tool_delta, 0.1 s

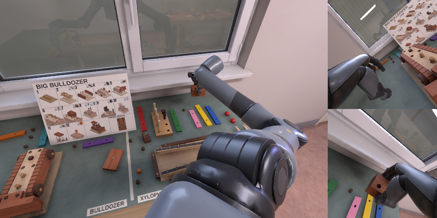R 189 482 695, 1 100 2, 2 -2 100, 44, tips 17 18 123, 26 78 125, 6 78 124, -13 42 57. L -651 511 180, -8 94 33, 24 34 -91, 35, tips 17 -11 123, 27 -81 125, 6 -44 75, -13 -41 67. Base. Head -58 42. Camera 637, 0 67 74, 100 0 0

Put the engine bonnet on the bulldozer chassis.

R547469500501501486485t503531491i499483497m500483495r500500500 L500500500500500500501t500501500i500500500m500500500r500500500 B500500500
